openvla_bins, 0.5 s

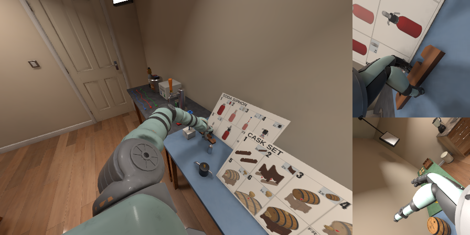R 495 128 -293, 96 -27 7, 26 76 -59, 81, tips 13 -10 103, 18 89 104, 3 90 105. L 226 130 880, -8 63 77, -87 34 -36, 53, tips 13 -6 104, 17 -72 105, 4 -73 105. Base. Head 60 34. Camera 651, -6 -80 -59

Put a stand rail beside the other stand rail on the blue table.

128 128 128 128 128 128 255 128 128 128 128 128 128 128 128 128 128 128 128 128 128 128 84 128 122 128 128 131 128 128 134 128 128 128 128 128 128
